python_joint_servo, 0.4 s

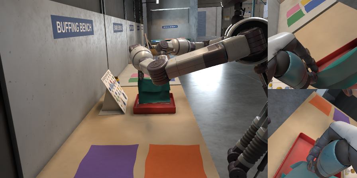R joints 87 63 -66 109 112 -78 -62, 585 -240 219, -1 -1 -100, -23 97 -1, 0, tips 21 51 152, 30 67 154, 6 65 153. L joints 92 12 -66 77 78 -68 -19, 769 -194 220, 0 0 -100, -23 97 0, 0, tips 22 -51 151, 30 -69 154, 6 -66 152. Torso joints 489. Base. Camera 208 1539 586, 33 -91 -24, -94 -33 -5
right.servo_j([1.520, 1.093, -1.147, 1.896, 1.962, -1.356, -1.083])
right.gripper.move(0.000)
right.move_thumb(0.021, 0.051, 0.152)
right.move_index(0.030, 0.067, 0.154)
right.move_middle(0.006, 0.065, 0.153)
left.servo_j([1.612, 0.204, -1.159, 1.347, 1.361, -1.190, -0.331])
left.gripper.move(0.000)
left.move_thumb(0.022, -0.051, 0.151)
left.move_index(0.030, -0.069, 0.154)
left.move_middle(0.006, -0.066, 0.152)
torso.move(0.489)
base.move(0.000, 0.000, 0.000)

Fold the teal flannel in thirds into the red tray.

right.servo_j([1.485, 1.111, -1.146, 1.860, 1.959, -1.353, -1.148])
right.move_thumb(0.023, 0.065, 0.147)
right.move_index(0.029, 0.057, 0.150)
right.move_middle(0.006, 0.064, 0.152)
left.servo_j([1.597, 0.156, -1.172, 1.286, 1.339, -1.162, -0.350])
left.move_thumb(0.023, -0.064, 0.147)
left.move_index(0.029, -0.060, 0.151)
